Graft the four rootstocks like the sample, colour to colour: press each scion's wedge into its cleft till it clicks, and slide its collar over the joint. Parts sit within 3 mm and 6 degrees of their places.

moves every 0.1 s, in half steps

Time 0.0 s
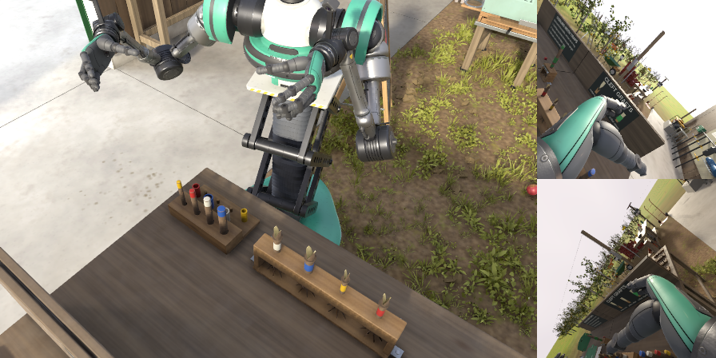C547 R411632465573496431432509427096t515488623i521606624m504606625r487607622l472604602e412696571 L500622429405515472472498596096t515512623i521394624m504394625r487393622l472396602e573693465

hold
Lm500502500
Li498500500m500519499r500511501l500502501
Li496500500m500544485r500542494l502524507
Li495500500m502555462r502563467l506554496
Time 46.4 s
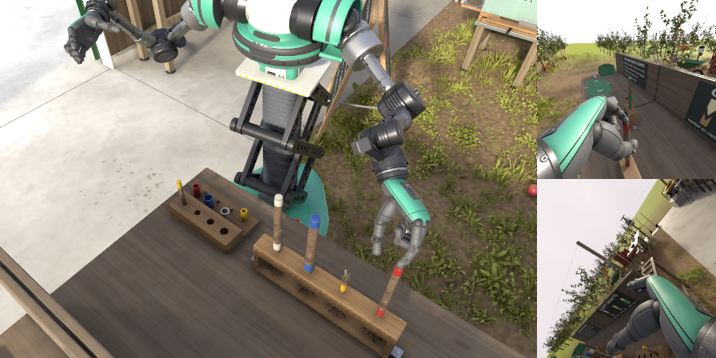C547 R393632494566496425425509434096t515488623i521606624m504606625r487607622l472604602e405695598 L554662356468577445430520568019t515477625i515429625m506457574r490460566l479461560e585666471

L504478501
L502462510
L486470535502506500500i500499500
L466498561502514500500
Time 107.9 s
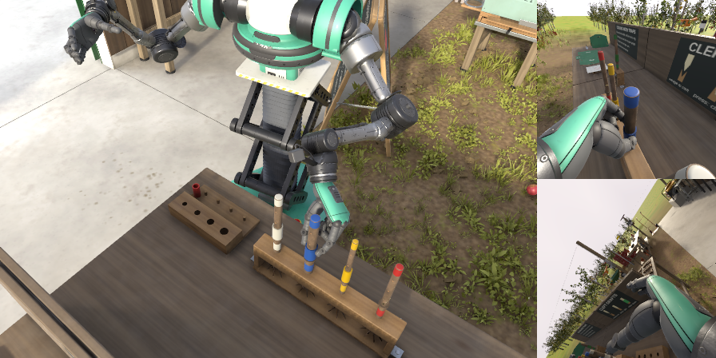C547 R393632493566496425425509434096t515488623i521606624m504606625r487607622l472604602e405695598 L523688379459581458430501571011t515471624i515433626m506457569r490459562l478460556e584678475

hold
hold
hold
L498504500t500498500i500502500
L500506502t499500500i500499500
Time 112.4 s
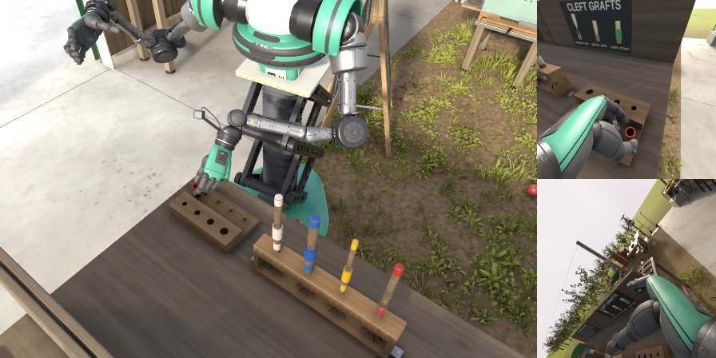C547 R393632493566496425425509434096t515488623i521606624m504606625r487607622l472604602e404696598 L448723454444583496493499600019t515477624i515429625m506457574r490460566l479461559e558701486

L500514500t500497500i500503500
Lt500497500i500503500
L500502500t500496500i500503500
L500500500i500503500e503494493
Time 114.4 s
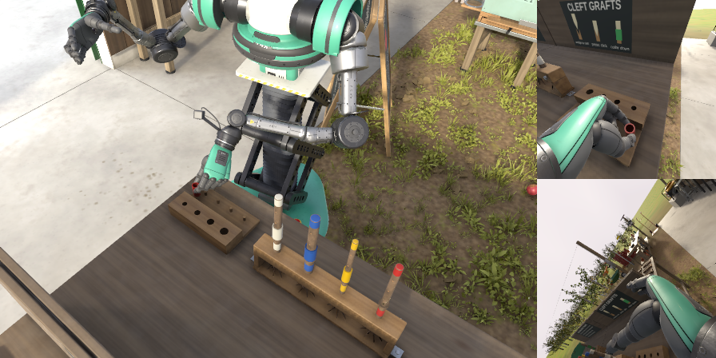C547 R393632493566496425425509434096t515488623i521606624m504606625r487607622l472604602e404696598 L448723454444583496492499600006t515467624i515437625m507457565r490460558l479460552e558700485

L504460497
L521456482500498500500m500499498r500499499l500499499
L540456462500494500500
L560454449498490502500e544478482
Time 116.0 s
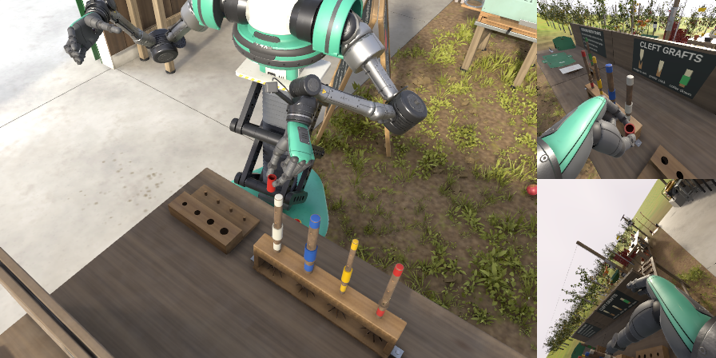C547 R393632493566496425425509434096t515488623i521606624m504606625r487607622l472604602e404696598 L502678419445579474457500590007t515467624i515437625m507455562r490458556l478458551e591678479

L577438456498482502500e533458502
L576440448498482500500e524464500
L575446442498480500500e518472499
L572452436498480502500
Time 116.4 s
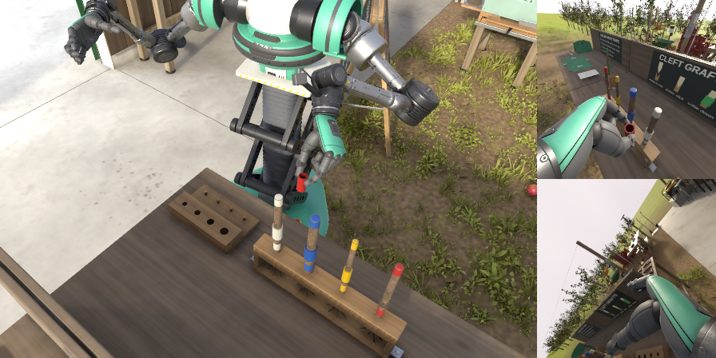C547 R393632493566496425425509434096t515488623i521606624m504606625r487607622l472604602e405696598 L521664406448578465444501583007t515467624i515437625m507455562r490458556l478458551e597670480

L571456431498482502500
L570460425498482502500
L568466423498482500500
L563472418498482500500
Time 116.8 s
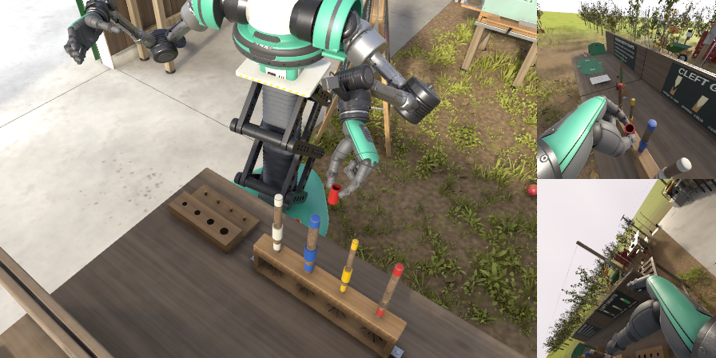C547 R393632493566496425425509434096t515488623i521606624m504606625r487607622l472604602e404696598 L534657392452577459435500576007t515467624i515437625m507455562r490458556l478458551e596667478

L560476414496484501500
L560480412496484503500
L560482412498484502500e471482477
L557486411498486500500
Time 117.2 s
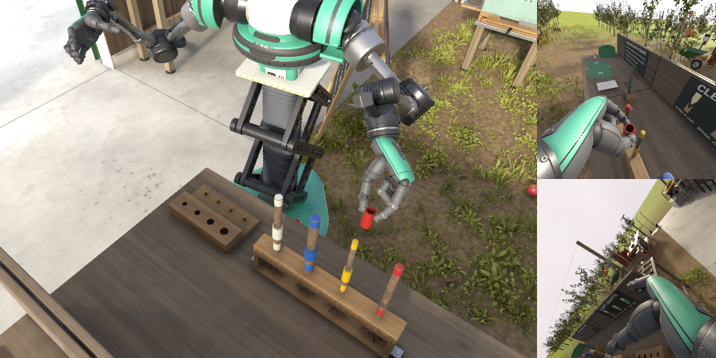C547 R393632493566496425425509434096t515488623i521606624m504606625r487607622l472604602e404696598 L549652372456576453426499568007t515467624i515437625m507455562r490458556l478458551e590664473

L554488413496488501500
L545496423498488500500t500488496i502513496r500499500
L537500435498490500500
L526504451
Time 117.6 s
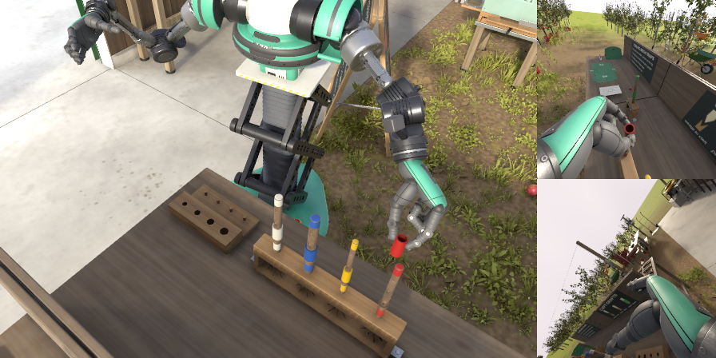C547 R393632493566496425425509434096t515488623i521606624m504606625r487607622l472604602e405696598 L557651357458576450422498563007t515467624i515437625m507455562r490457556l478458551e582659467

L516506467498496498500
L507504484
L503500495
L500498500498498500500
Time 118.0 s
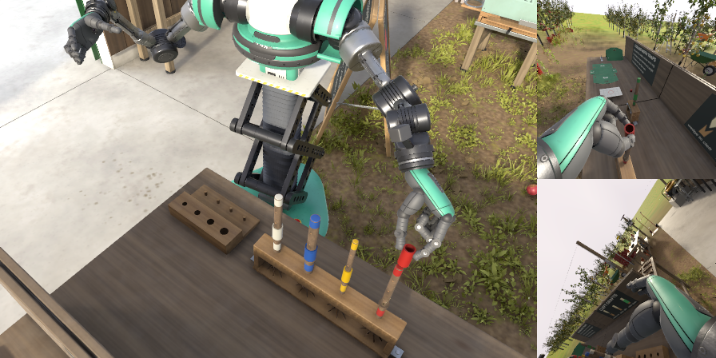C547 R393632493566496425425509434096t515488623i521606624m504606625r487607622l472604602e405696598 L560652353459576449421499561006t514467623i515437625m507455562r490457556l478458551e579658466

hold
hold
L496508501498500502500
L494514501497500505500
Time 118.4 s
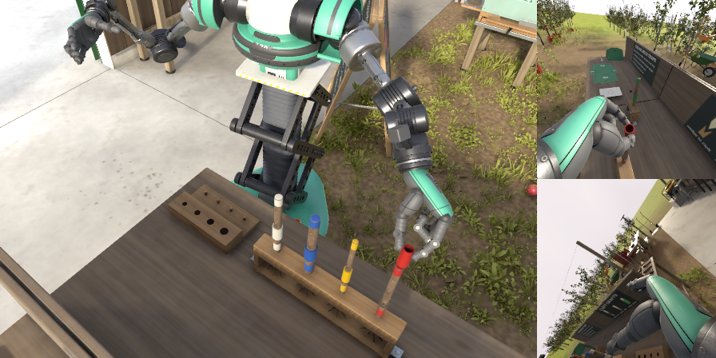C547 R393632493566496425425509434096t515488623i521606624m504606625r487607622l472604602e405695598 L559653353459574448421499561006t514467623i515437625m507455562r490457556l478458551e579659466

L496514501497500505500
L500510502
L500506500
L500502500
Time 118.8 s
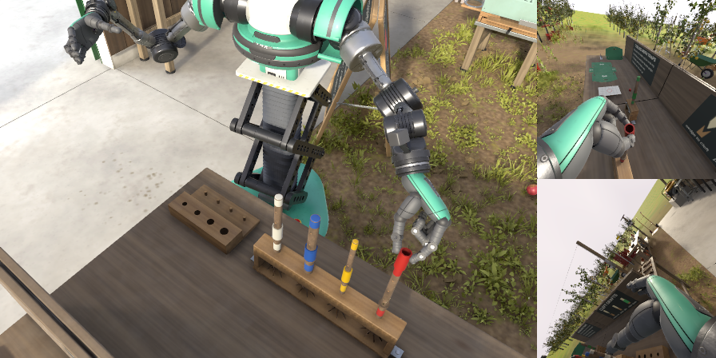C547 R393632493566496425425509434096t515488623i521606624m504606625r487607622l472604602e404696598 L559655353458573447421498561006t514467623i515437625m507455562r490457556l478458551e581661467

L500502498
L500502498
L497502496504500497500
L497502496507500495500t502488497
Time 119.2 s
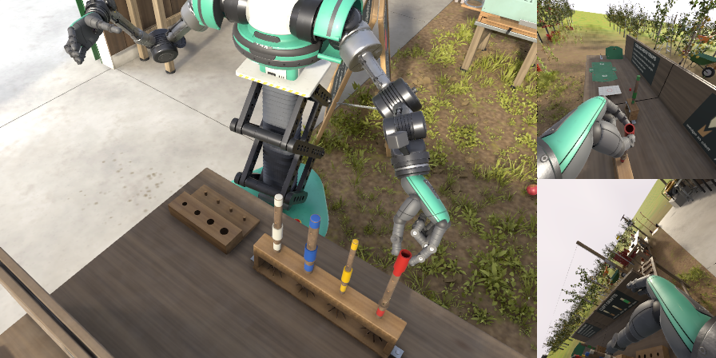C547 R393632493566496425425509434096t515488623i521606624m504606625r487607622l472604602e405696598 L559655352458574447421498561006t514467623i515437625m507455562r490457556l478458551e580660466

L498502498507500495500
hold
hold
hold
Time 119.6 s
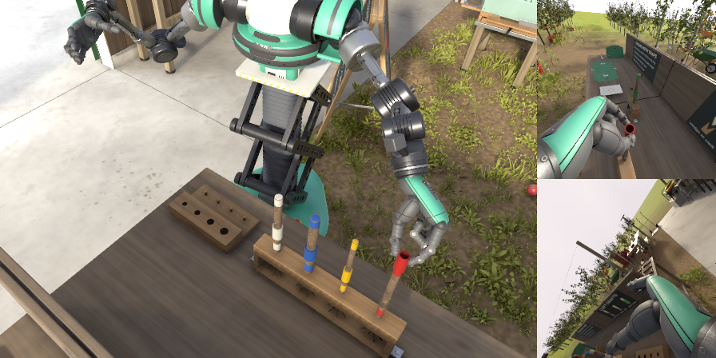C547 R393632493566496425425509434096t515488623i521606624m504606625r487607622l472604602e405696598 L559656352460577450421498561007t515467624i515437625m507455562r490457556l478458551e578659466

L500504500504500497500t502491498i502509498
L498510498507500495500t501493498i501507498
L498520498509502492500t501495499i501505499m500500501
L498528498t501496499i500504499m500501502
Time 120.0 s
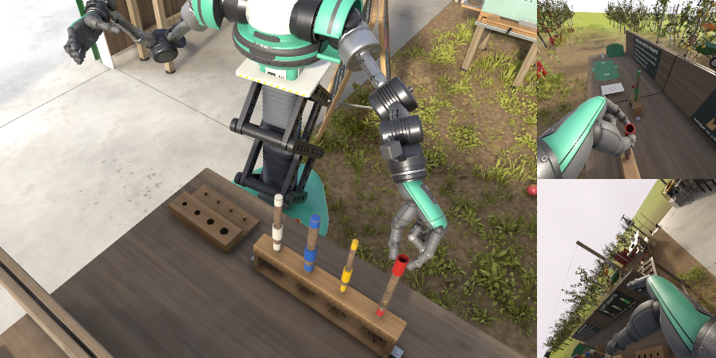C547 R393632493566496425425509434096t515488623i521606624m504606625r487607622l472604602e405695598 L558659352463580454421498561007t515468624i515436625m507455563r490457556l478458551e576658465

L498536500504500497500t501497499m500501503r500500502l500501501
L500540500i500503499m500501503r500501502l501501502
L500546502t500498499m500500503r500501503
L500548502m500500503l501500502
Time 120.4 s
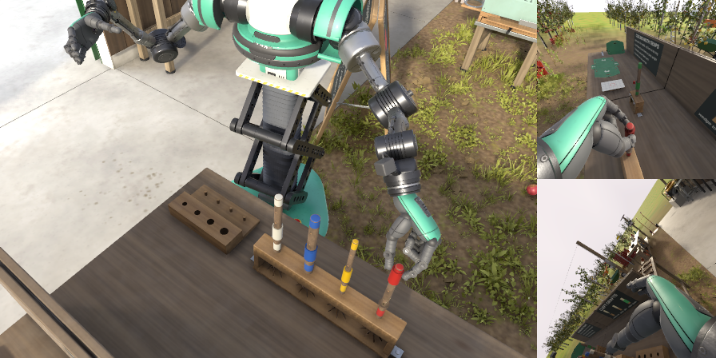C547 R393632493566496425425509434096t515488623i521606624m504606625r487607622l472604602e405695598 L558668352463581455421498561008t515468624i515436625m507456566r490458559l479459553e577662466

L500552502i500503500r500501502l500500502e516520511
L500554500t500498500i500502500m500500502
L500556502r500500502
L500556502i501503499m500500502l500501501
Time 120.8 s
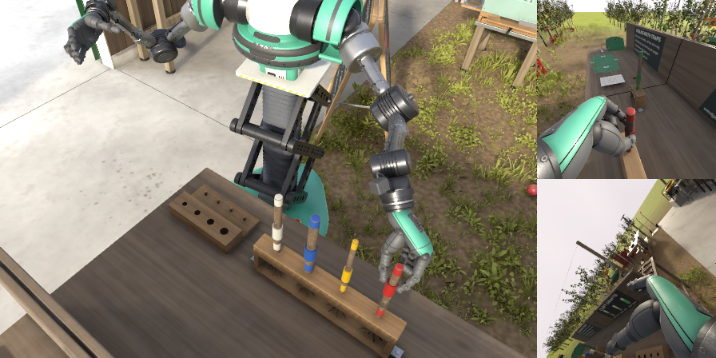C547 R393632493566496425425509434096t515488623i521606624m504606625r487607622l472604602e404696598 L558680352463581454421498561008t515468624i515435625m507456568r490459561l478460555e580666468

L500550502
L500544502
L500532502
L500524502r500501500
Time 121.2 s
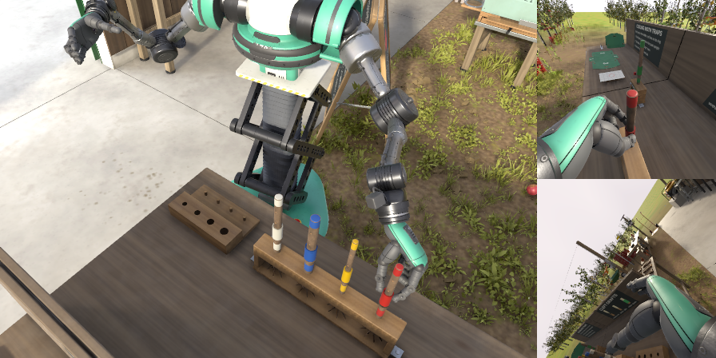C547 R393632493566496425425509434096t515488623i521606624m504606625r487607622l472604602e404696598 L558688352463581454421498561007t515468624i516435625m507456570r490459562l478460556e581670470

L500512500l501500501
hold
hold
L498504500t500499500i500502500
L498506500i500501500
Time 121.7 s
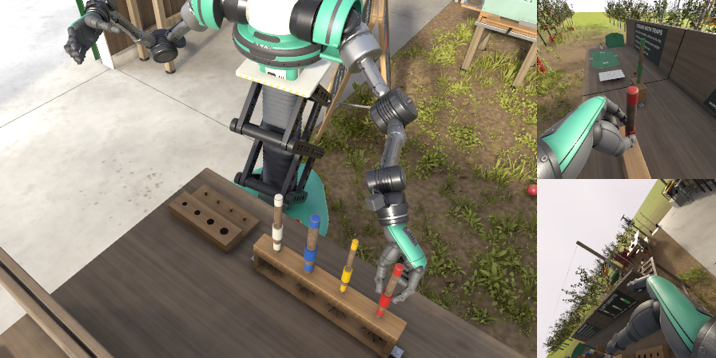C547 R393632493566496425425509434096t515488623i521606624m504606625r487607622l472604602e404696598 L558690352463581454421498561007t515468624i516435625m507456570r490459562l479460556e581671470

L500502502t500501500i500499500
L503496504t500502500
L508490509t500503500i500498500
L513486516t500503500i500498500
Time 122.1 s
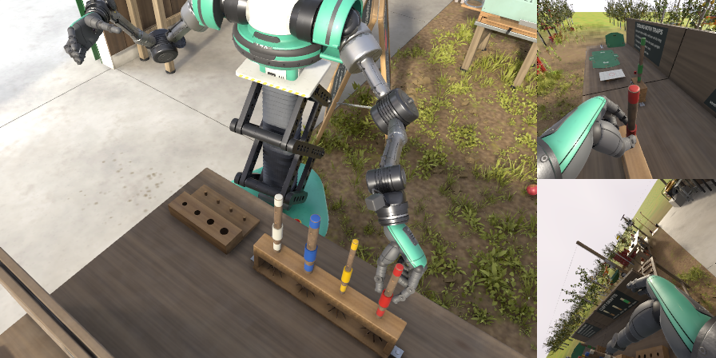C547 R393632493566496425425509434096t515488623i521606624m504606625r487607622l472604602e404696598 L559690353463581455421498561009t515469624i516434625m507456570r491459562l479460556e582671471

L521482525t500508500i500494500m500500501r500500501
L527480536t500513500i500489500m500500502r500500502l500500502
L523476551t500517500i500484500m500500503e560490532
L513474565t500514500i499487500m500500503r500500502
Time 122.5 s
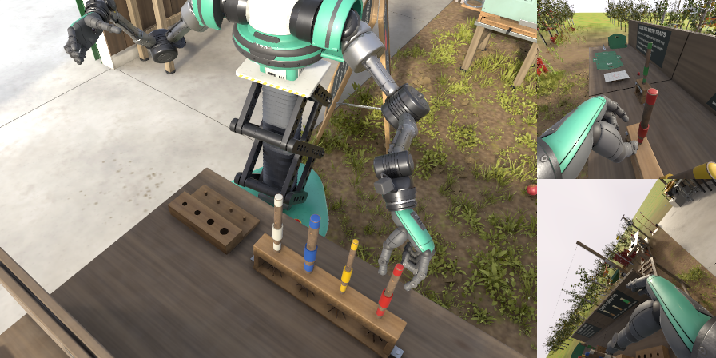C547 R393632493566496425425509434096t515488623i521606624m504606625r487607622l472604602e404696598 L563686359463581454421499561024t515479624i516425625m507456571r491459563l479461557e591670475

L503476577i499494500r500500502l500500502
L494482582
L491488575m499500501
L490492559
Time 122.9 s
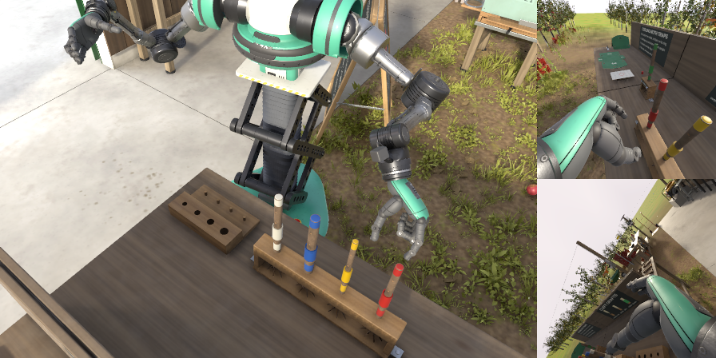C547 R393632494566496425425509434096t515488623i521606624m504606625r487607622l472604602e404696598 L563681377464581454421499561040t515491624i515416625m506456574r491459565l479461560e605665485

L492496534
hold
hold
hold
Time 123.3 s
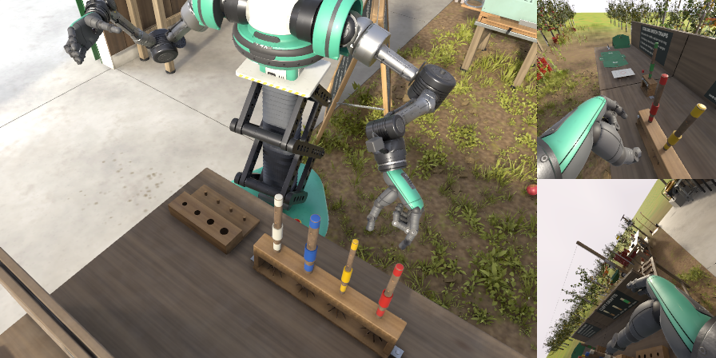C547 R393632493566496425425509434096t515488623i521606624m504606625r487607622l472604602e404696598 L562681381463581454421499561040t515491624i515416625m506456574r491459565l479461560e608663487

hold
Le492522499
L500498500e479548498
L500500500e469562497
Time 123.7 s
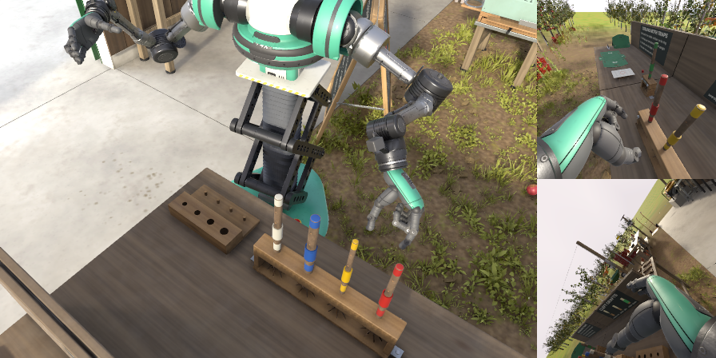C547 R393632494566496425425509434096t515488623i521606624m504606625r487607622l472604602e404696598 L562681381463581454421499561040t515491624i515416625m506456574r491459565l479461560e606668487

Le463564496
Le457564497
L500500500e451562497
Le451554497
